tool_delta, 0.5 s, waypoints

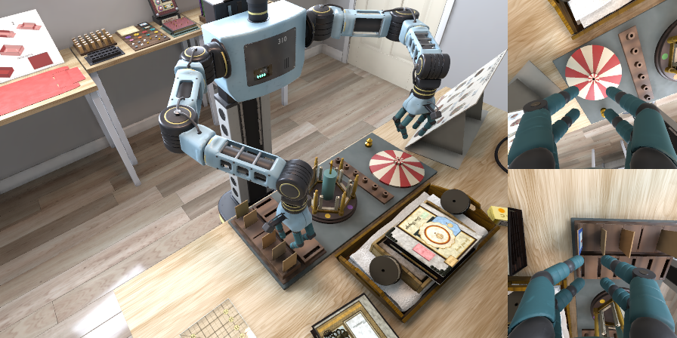R 51 735 474, 0 100 1, -61 -1 79, 22, tips 19 -19 131, 19 19 131, -19 19 131, -19 -19 131. L 453 682 816, 0 100 0, -99 0 -17, 36, tips 19 26 131, 19 -26 131, -19 -26 131, -19 26 131. Base. Camera 870, -5 71 70, 100 7 0

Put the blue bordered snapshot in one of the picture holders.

R534476520501500504501i500500500m500500500r500499501 L500500500500500500499t500500500i500501500m500500500r500500500 B500500500
